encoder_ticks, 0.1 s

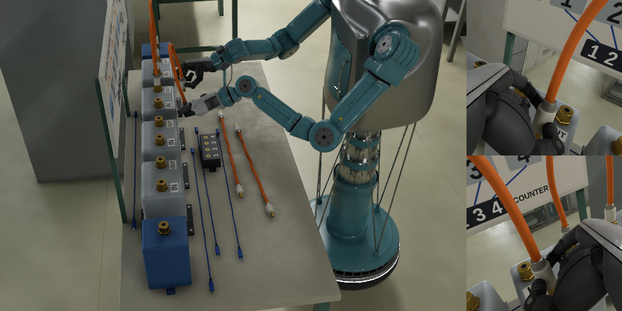R joints 42 12 -41 92 -9 -61 113, 650 -63 254, 60 59 -54, 71 -71 1, 8, tips 18 31 107, 18 62 108, 7 45 63. L joints 40 11 -38 93 -9 -61 110, 648 71 252, 59 -59 -54, -71 -71 0, 7, tips 19 -31 107, 20 -62 107, 6 -45 63. Torso joints 339. Base. Camera 679 1484 1204, -10 -77 -63, -99 14 -1
2522,2187,1585,3098,1946,1350,3329,8,18,31,107,18,62,108,7,45,63,2504,2178,1613,3104,1946,1355,3299,7,19,-31,107,20,-62,107,6,-45,63,339,0,0,2048

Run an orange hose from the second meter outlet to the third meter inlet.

2523,2187,1585,3097,1946,1351,3329,0,19,47,98,22,44,97,7,45,63,2505,2177,1613,3103,1945,1355,3299,0,21,-48,97,21,-48,101,6,-45,63,339,-1,0,2048
